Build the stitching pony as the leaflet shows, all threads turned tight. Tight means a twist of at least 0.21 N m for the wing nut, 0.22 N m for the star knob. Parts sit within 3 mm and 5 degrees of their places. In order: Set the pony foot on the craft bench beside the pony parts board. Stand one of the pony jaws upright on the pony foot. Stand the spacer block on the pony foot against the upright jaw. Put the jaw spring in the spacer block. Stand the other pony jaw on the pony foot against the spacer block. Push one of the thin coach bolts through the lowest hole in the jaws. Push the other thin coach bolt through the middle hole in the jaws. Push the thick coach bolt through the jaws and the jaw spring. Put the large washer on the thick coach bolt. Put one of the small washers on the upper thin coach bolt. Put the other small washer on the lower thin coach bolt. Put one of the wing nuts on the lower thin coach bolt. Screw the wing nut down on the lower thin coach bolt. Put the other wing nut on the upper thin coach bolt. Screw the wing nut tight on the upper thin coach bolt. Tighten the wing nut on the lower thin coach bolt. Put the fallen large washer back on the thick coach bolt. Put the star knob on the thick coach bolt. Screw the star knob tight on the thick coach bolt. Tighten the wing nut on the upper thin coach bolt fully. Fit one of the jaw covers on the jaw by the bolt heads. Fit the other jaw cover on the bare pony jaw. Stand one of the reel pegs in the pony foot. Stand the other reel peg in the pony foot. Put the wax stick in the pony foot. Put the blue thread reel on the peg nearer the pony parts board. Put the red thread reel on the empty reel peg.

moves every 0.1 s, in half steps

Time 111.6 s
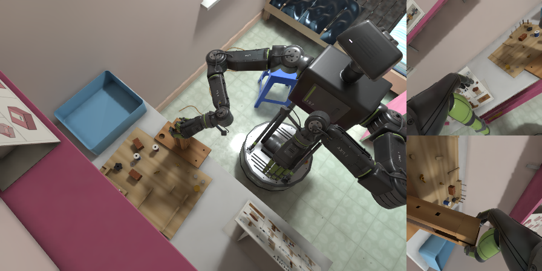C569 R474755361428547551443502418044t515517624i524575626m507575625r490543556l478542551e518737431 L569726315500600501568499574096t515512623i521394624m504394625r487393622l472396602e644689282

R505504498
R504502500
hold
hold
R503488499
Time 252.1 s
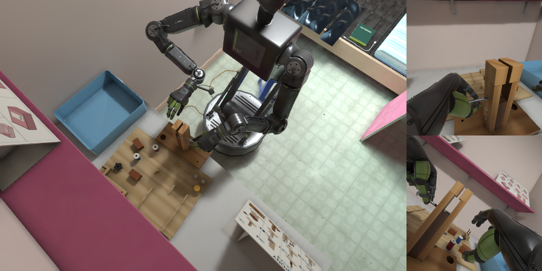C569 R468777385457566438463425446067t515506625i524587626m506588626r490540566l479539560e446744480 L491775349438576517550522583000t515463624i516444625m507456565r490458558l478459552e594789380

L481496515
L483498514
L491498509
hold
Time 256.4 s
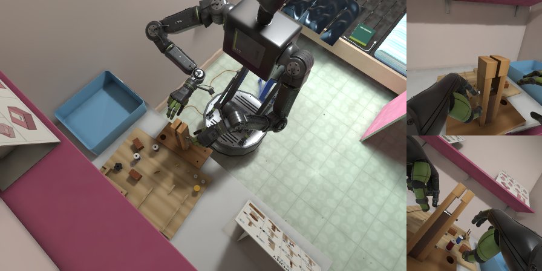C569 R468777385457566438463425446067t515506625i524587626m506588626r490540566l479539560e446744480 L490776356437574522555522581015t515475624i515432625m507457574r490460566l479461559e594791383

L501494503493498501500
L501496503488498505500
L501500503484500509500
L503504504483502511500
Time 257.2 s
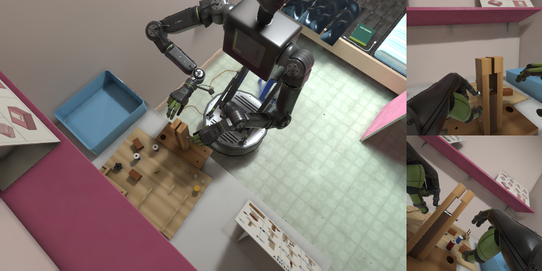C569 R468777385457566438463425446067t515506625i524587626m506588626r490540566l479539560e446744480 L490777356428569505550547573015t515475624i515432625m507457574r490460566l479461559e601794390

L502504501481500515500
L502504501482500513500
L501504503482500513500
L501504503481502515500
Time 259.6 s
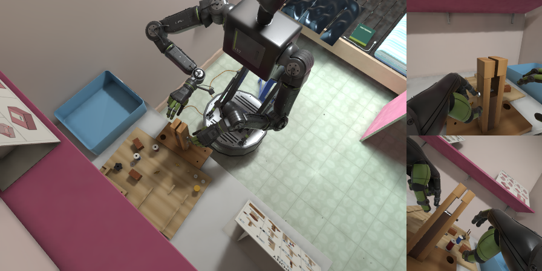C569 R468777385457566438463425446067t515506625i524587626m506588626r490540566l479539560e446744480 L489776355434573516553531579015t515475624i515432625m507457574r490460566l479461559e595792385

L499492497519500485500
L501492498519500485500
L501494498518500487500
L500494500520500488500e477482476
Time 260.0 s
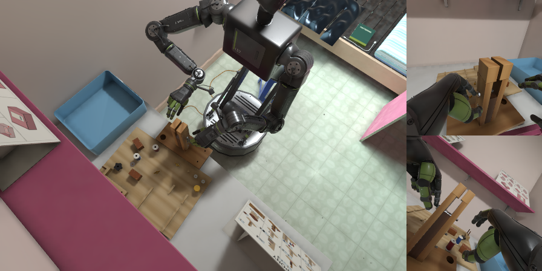C569 R468777385457566438463425446067t515506625i524587626m506588626r490540566l479539560e446744480 L489775355442577527556514582015t515475624i515432625m507457574r490460566l479461559e589789381

L500494500521500486500e483476464
L501494498519500485500e487472457
L501494498518500487500
L501492498518500487500
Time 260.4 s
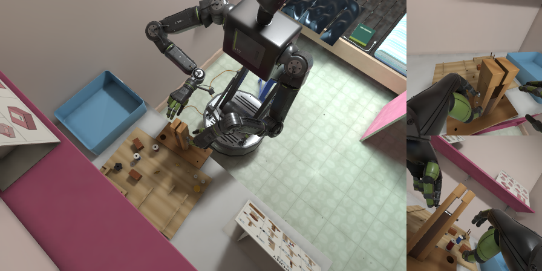C569 R468777385457566438463425446067t515506625i524587626m506588626r490540566l479539560e446744480 L489774355449577539556496583015t515475624i515432625m507457574r490460566l479461559e586784374

L498494499518500487500
L498494499518500487500
L500494500521500486500
L500494500521500486500e485474474
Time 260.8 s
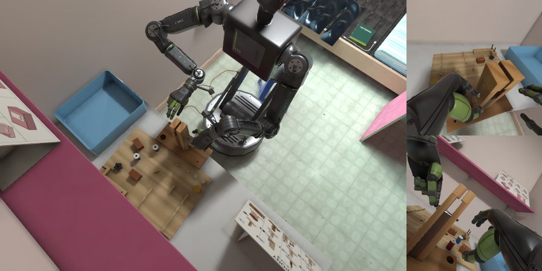C569 R468777385457566438463425446067t515506625i524587626m506588626r490540566l479539560e446744480 L489773356457575550555478581015t515475624i515432625m507457574r490460566l479461559e580780371

L500496500518500487500e494468465
L501496498518498487500
L501494498518500487500i500501500
L500494500516500488500
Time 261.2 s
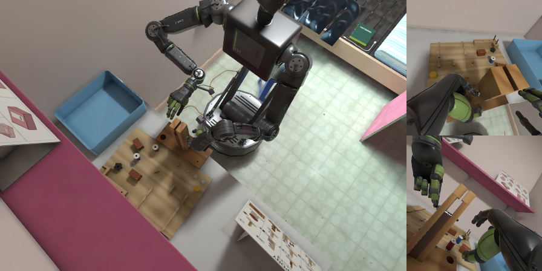C569 R468777385457566438463425446067t515506625i524587626m506588626r490540566l479539560e446744480 L489772356464571561552461576015t515475624i515432625m507457574r490460566l479461559e577775366

L499496502511500492500
L499498502506500497500
L502496501
hold
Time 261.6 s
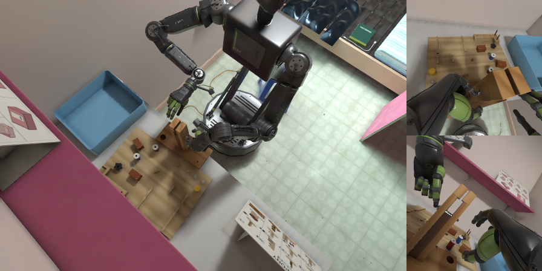C569 R468777385457566438463425446067t515506625i524587626m506588626r490540566l479539560e446744480 L489772356467569565550455574015t515475624i515432625m507457574r490460566l479461559e575773365

hold
hold
L504496497497500496500
L505496496496502495500
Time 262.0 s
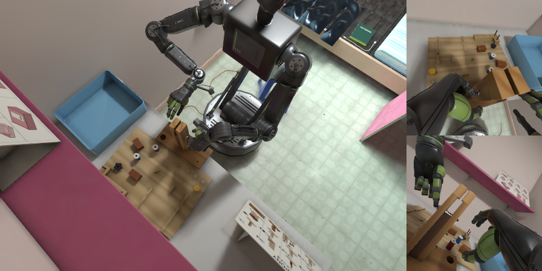C569 R468777385457566438463425446067t515506625i524587626m506588626r490540566l479539560e446744480 L489772356468570564550455574015t515475624i515432625m507457574r490460566l479461559e575773365

L505496496491502500500
L504500500487500507500
L504502505479500514500
L504502505473502520500
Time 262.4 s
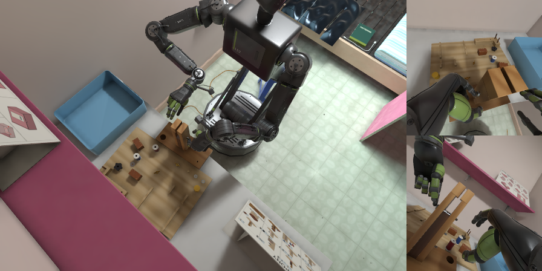C569 R468777385457566438463425446067t515506625i524587626m506588626r490540566l479539560e446744480 L489772355465574557552465578015t515475624i515432625m507457574r490460566l479461559e578774365

L504502505471502520500
L504502505471502520500
L504504505470502522500
L504506505470502522500
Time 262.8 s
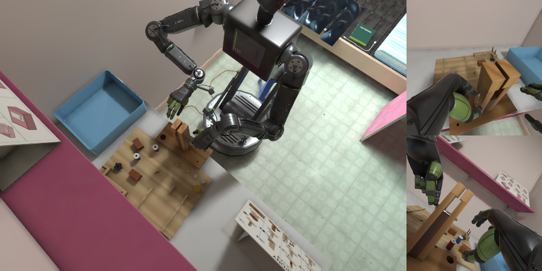C569 R468777385457566438463425446067t515506625i524587626m506588626r490540566l479539560e446744480 L489773355453579540556492582015t515475624i515432625m507457574r490460566l479461559e586780368

L504504505471502520500
L504504505471502520500
L503506506470502522500
L504506505470502522500
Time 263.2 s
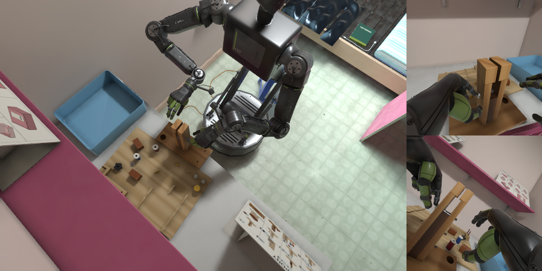C569 R468777385457566438463425446067t515506625i524587626m506588626r490540566l479539560e446744480 L490775355441578522556519580015t515475624i515432625m507457574r490460566l479461559e595786373

L504506505470502522500
L504506505470502522500
L504508505471502520500
L504508505471500520500
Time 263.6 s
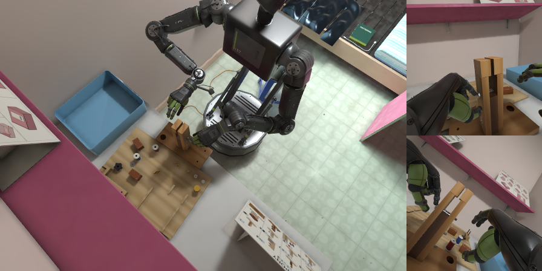C569 R468777385457566438463425446067t515506625i524587626m506588626r490540566l479539560e446744480 L490776354430571506552545572015t515475624i515432625m507457574r490460566l479461559e604790380

L504508505470500522500
L503508504470502522500
L503508504470502522500
L503508504471502520500
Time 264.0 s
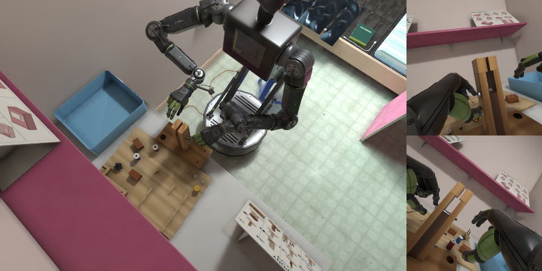C569 R468777385457566438463425446067t515506625i524587626m506588626r490540566l479539560e446744480 L490778354419558491543568559015t515475624i515432625m507457574r490460566l479461559e609793389

L503508504475502516500
L501504503482500513500
L497500505
L492498507500500500500
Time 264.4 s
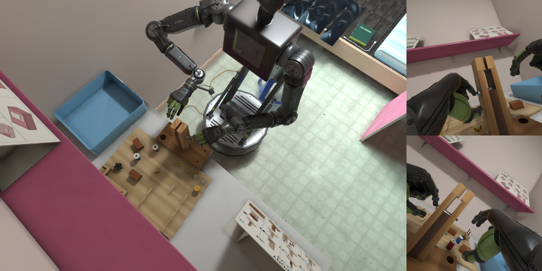C569 R468777385457566438463425446067t515506625i524587626m506588626r490540566l479539560e446744480 L490779354415549484537579549015t515475624i515432625m507457574r490460566l479461559e610796395

L493494505510500494500
L499492502516500491500
L499492502518500487500
L499492502519500485500e494488465
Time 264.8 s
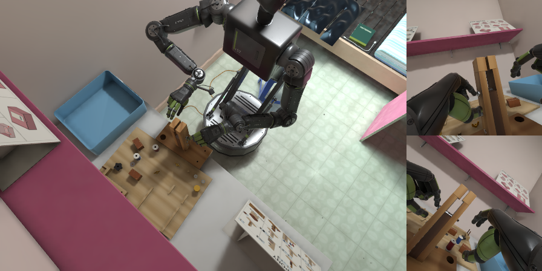C569 R468777385457566438463425446067t515506625i524587626m506588626r490540566l479539560e446744480 L489778355418556489542572556015t515475624i515432625m507457574r490460566l479461559e608794391

L500492500519498485500e492488464
L500492500518498487500
L500492500518500487500
L499490502519500485500
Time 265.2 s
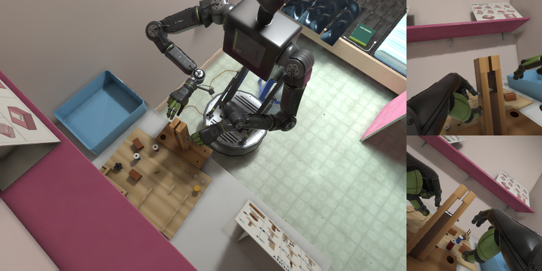C569 R468777385457566438463425446067t515506625i524587626m506588626r490540566l479539560e446744480 L489777355424565498548558566015t515475624i515432625m507457574r490460566l479461559e606792385

L499490502519500485500
L498492499518500487500
L498494499518498487500
L500492500519498485500i501501500
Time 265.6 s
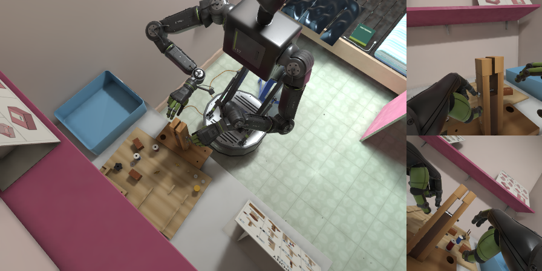C569 R468777385457566438463425446067t515506625i524587626m506588626r490540566l479539560e446744480 L489776355431572507552543574015t515475624i515432625m507457574r490460566l479461559e601790380

L500492500518500487500
L498492499518500487500
L498492499521498486500i500502500
L499492502521498486500
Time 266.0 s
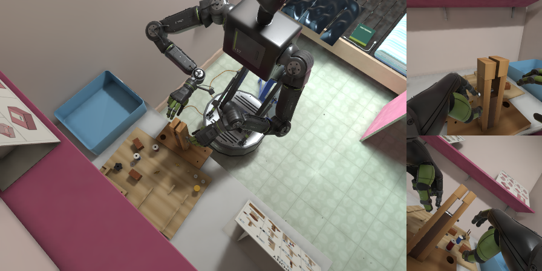C569 R468777385457566438463425446067t515506625i524587626m506588626r490540566l479539560e446744480 L488775355438577518555526579015t515475624i515432625m507457574r490460566l479461559e596787376

L499494502518500487500
L498494499518500487500
L498494499518500487500
L500494500519500485500
